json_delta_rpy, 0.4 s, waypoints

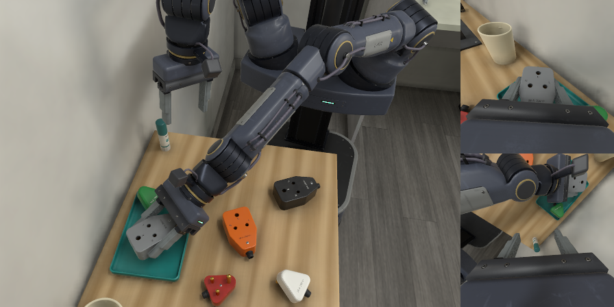R 573 -193 223, 12 -7 -99, 83 -55 14, 72. L 775 -198 54, 72 -50 -49, -57 -82 0, 60. Camera 1038 76 708, -61 -23 -76, -35 94 0

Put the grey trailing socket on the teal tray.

{"right": {"position": {"x": 0.1, "y": 0.2, "z": -0.2}}, "left": {"position": {"x": 1.5, "y": 0.0, "z": -15.0}, "rotation": {"roll": -0.1, "pitch": -0.2, "yaw": 0.1}, "grip": 0.45}}
